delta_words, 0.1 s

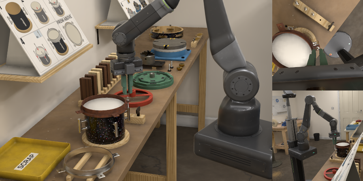R -52 603 1593, 0 100 0, 93 0 36, 10. Base. Camera 1618, -1 36 93, 100 3 0

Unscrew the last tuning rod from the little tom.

R right 1 down 7 tipaway 0 B500500500
